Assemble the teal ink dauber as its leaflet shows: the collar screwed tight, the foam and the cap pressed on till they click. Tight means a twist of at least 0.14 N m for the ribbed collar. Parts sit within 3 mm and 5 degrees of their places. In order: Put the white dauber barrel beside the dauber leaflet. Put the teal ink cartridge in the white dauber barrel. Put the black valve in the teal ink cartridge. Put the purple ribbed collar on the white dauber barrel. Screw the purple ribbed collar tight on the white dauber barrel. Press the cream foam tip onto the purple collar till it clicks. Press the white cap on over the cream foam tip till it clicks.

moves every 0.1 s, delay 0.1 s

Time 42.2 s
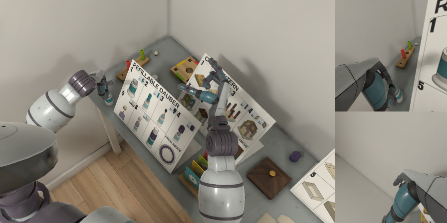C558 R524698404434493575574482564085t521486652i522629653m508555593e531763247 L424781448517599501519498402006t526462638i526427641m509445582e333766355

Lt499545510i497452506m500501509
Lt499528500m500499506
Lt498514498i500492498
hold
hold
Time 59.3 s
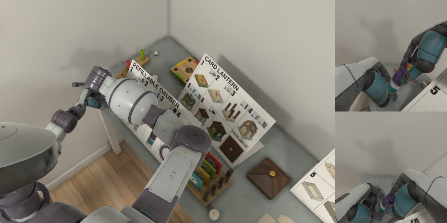C558 R428777449498600501521499598018t522531653i523583654m509556579e510721346 L423795447580551532536500407015t523466653i524417655m509444579e334775305

R498501500500550499500e460477529
R498501501500550498500e456465534
R499501501500551498500e447473528
R498501501500551498500e442480522
R498501501500545498500t501510498i501490498e446480518
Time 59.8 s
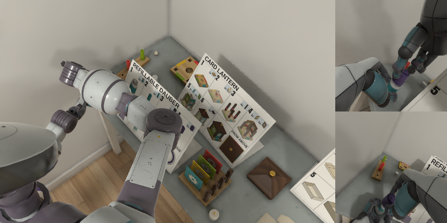C558 R427777449499600502587500549018t522531653i523583654m509556579e492712357 L423795447580551532537500407015t523466653i524417655m509444579e334775305

R499501501499529498500t500502500i500498500
Rt500499500i500501500 Lt502478494
R500501501500497499500
R500501501500484499500t501499500
R500500501500468500500t501499500i500500499
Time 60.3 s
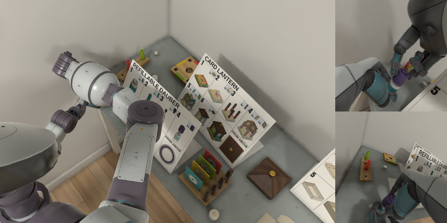C558 R427777449501600502596498527020t521530653i523586655m509556579e481706362 L423795447580550532536500407015t523466653i524417655m509444579e334775305

R501500500499456500500t501496500i500503500e551496492
R502500499499451500500t500495500i499506500m500499505e555507484
R501500499499451501500m500498509e554510481
R501499500500451502500m500498509
R501501500500450502500m500500507e549488485
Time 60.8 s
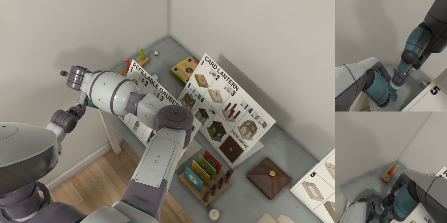C558 R427777449501600501549499587027t522525653i522591654m509554586e502706357 L423795447580550532536500407015t523466653i524417655m509444579e334775305

R501500500500450502500m500500505
R501500500499453502500
R501500500499459502500m500500502
R500500501499463502500
R500500501499468502500t500502500i500498500e506469506
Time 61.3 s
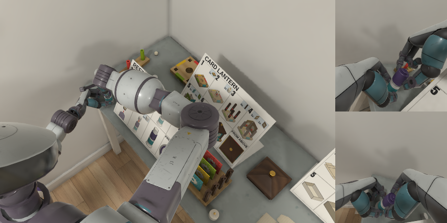C558 R427777449501600501460500592028t521525653i522592654m509554592e521694352 L423795447580550532537500407015t523466653i524417655m509444579e334775305

R501499502499477502500t500504500i501496500
R501499502499486502500t500504500
Rt500504500i501496500
R501499501500499501500t500503500i500496500
Rt500503500i500496500
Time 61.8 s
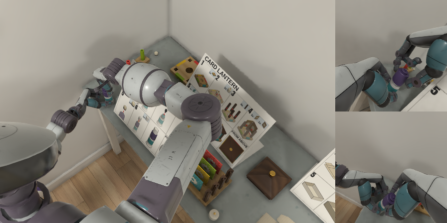C558 R427777449499600500440499580020t522530653i523587655m509554593e522687354 L423795447580550532537500407015t523466653i524417655m509444579e334776305

Rt500501500i500498500
Rt501514497i502486497m500500498
Rt502526492i504475492m500499496
Rt502529491i504472491
R500499500m500500496
Rt503526492i504474492m500500496
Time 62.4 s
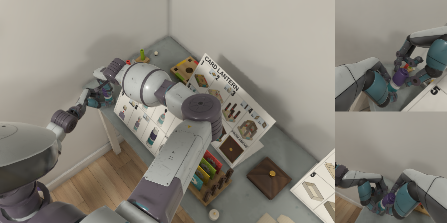C558 R427777449499600500440499580016t521533653i523584654m509553588e522687354 L423795447580550532536500407015t523466653i524417655m509444579e334776305

Rt503524493i504476493m500500496
Rt502522494i503478494m500500496
Rt502519495i503481495m500500496
R499499501500505500500t502518496i503482496m500500496e498496502
R498500502500512499500t502516496i503483496m500501497e497499502
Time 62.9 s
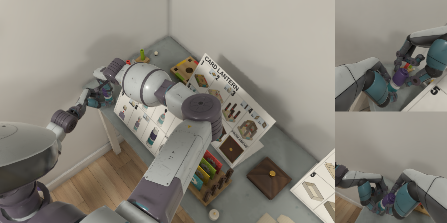C558 R427777449499600500441499581016t521533653i523584654m509554582e522687354 L423795447580550532536500407015t523466653i524417655m509444579e334775305

R497500501500522499500t502516496i502484496m500501498e498522495
R498500501501532500500t502514497i502487497m500502498e496548488
R500499501501539500500t502512497i501488497e489546491
R500499501501544500500i501489497
R499499501501548499500t502511498i501490498
